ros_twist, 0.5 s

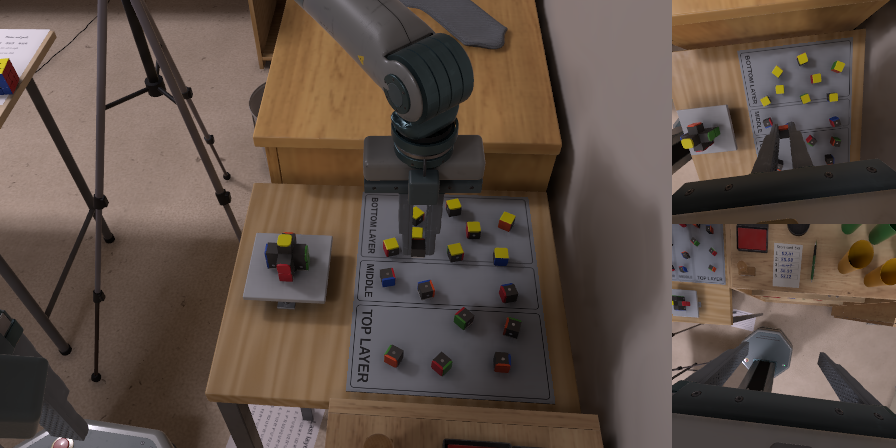R 421 -131 1196, 0 0 -100, 0 -100 0, 128. L 634 316 947, 1 0 -100, 99 11 1, 17. Base. Camera 648 -197 1603, -14 62 -77, 98 17 -5

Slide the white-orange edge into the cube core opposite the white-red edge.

right_twist: {linear: {x: 0.000, y: 0.001, z: 0.000}, angular: {x: 0.00, y: 0.00, z: 0.00}}
right_gripper: {position: 0.128}
left_twist: {linear: {x: -0.229, y: 0.036, z: 0.003}, angular: {x: 0.00, y: 0.01, z: -0.05}}
left_gripper: {position: 0.009}
cmd_vel: {linear: {x: 0.000, y: 0.000}, angular: {z: 0.000}}
